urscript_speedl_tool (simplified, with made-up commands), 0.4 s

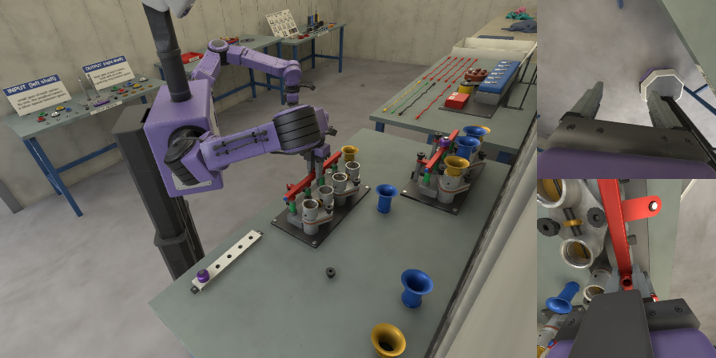R 105 640 890, 0 100 0, -76 0 65, 22. L 60 612 1323, 0 100 0, -12 0 -99, 78. Base. Camera 781, -6 59 81, 100 10 0

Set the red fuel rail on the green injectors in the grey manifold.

right: speedl(in_tool([0.001, 0.000, 0.021, 0.00, 0.00, 0.00]), a=5)
right: rq_move(255)
left: speedl(in_tool([0.000, 0.000, 0.000, 0.00, 0.00, 0.00]), a=5)
left: rq_move(43)
set_base([0.000, 0.000, 0.000])
